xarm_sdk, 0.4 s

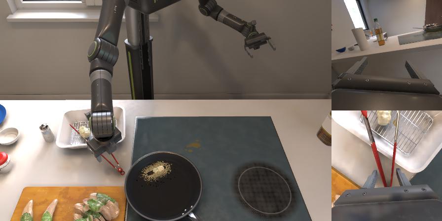R 464 -658 44, -20 2 -98, 0 100 3, 54. L 543 304 77, 81 -59 -7, -58 -76 -30, 110. Camera 1017 -910 844, -49 50 -71, 71 70 0
right.set_servo_cartesian([464.0, -658.5, 44.4, 178.5, -11.6, -179.5])
right.set_gripper_position(421)
left.set_servo_cartesian([543.4, 304.4, 76.9, -103.4, -72.0, -113.1])
left.set_gripper_position(850)

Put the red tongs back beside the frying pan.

right.set_servo_cartesian([463.6, -658.3, 44.2, 178.7, -11.5, -179.6])
right.set_gripper_position(112)
left.set_servo_cartesian([543.5, 304.5, 76.9, -103.2, -72.0, -113.4])
